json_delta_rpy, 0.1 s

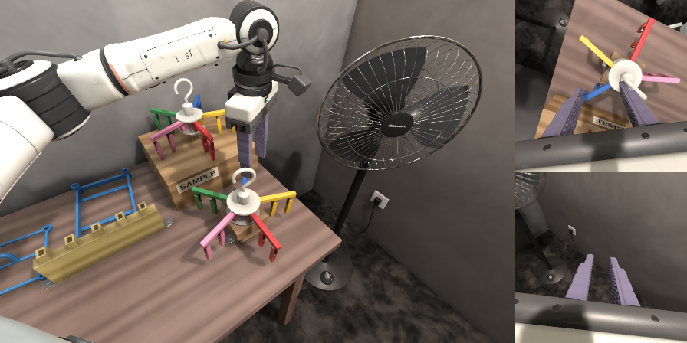R 450 -563 216, 76 -7 -65, -9 -100 0, 28. L 520 156 200, -1 1 -100, -100 9 1, 64. Base. Head 18 44. Camera 148 26 548, 68 22 -69, 31 -95 0

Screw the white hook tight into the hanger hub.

{"left": {"position": {"x": -11.4, "y": -0.1, "z": 0.3}, "rotation": {"roll": 0.1, "pitch": -0.2, "yaw": 2.7}}}
